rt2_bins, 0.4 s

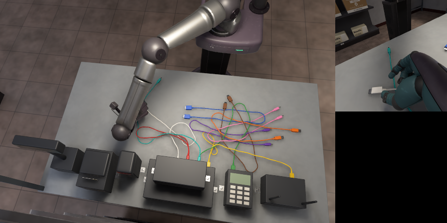R 388 -360 853, -57 -43 -70, -64 76 5, 16, tips 15 25 124, 15 69 125, 6 43 74, -10 40 66, -21 39 59. Base. Camera 878 -40 1950, -38 -13 -91, -17 98 -7

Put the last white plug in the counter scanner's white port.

0 117 121 119 128 126 169 212 128 128 128 128 128 128 128 128 128 128 128 128 128 128 128 128 128 128
